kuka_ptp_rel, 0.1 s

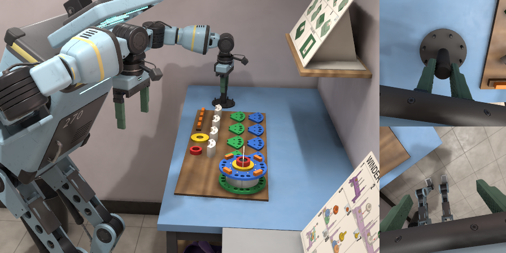R joints 152 42 -90 113 -60 100 -107, 410 -175 313, 0 0 -100, 0 -100 0, 110. L joints 116 97 -93 77 91 -84 -18, 330 724 73, -1 2 -100, 4 -100 -2, 25. Torso joints 365. Base. Camera 1046 -1215 841, -38 83 -42, 91 41 0

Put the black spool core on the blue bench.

R: PTP_REL {A1 0.01, A2 0.05, A3 0.01, A4 0.05, A5 0.01, A6 0.00, A7 0.00}
L: PTP_REL {A1 0.09, A2 0.17, A3 0.19, A4 0.16, A5 0.02, A6 -0.13, A7 0.00}
L: GRIP(37.8)
